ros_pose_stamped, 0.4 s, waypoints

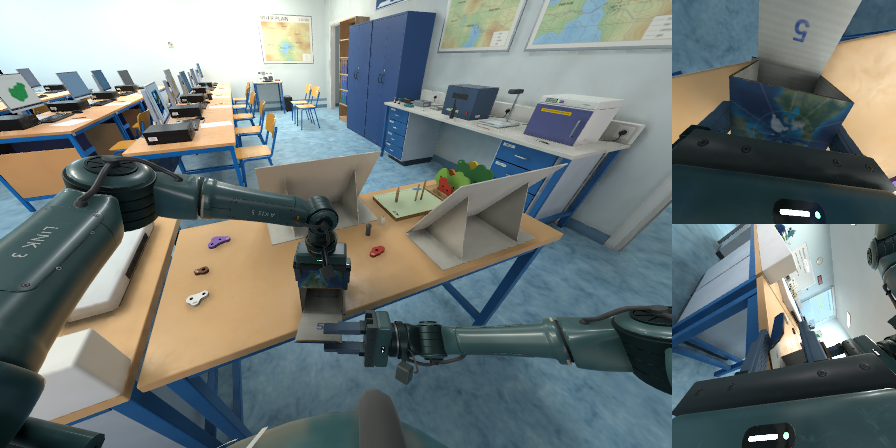R 343 61 55, -12 99 0, 23 3 97, 41. L 471 100 64, -1 1 -100, -11 99 1, 102. Base. Camera 114 13 522, 79 12 -60, 15 -99 0
right_pose: {position: {x: 0.3428, y: 0.0608, z: 0.0549}, orientation: {x: -0.040, y: -0.707, z: -0.694, w: 0.125}}
right_gripper: {position: 0.0405}
left_pose: {position: {x: 0.4709, y: 0.1000, z: 0.0640}, orientation: {x: 0.056, y: -0.998, z: -0.004, w: 0.003}}
left_gripper: {position: 0.1023}
base: {forward: 0.0000, left: 0.0000, turn_left: 0.000}

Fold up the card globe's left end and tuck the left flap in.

right_pose: {position: {x: 0.3679, y: 0.0647, z: 0.0905}, orientation: {x: 0.045, y: -0.708, z: -0.704, w: 0.040}}
right_gripper: {position: 0.0403}
left_pose: {position: {x: 0.4700, y: 0.1006, z: 0.0572}, orientation: {x: 0.056, y: -0.998, z: 0.000, w: 0.005}}
left_gripper: {position: 0.0952}
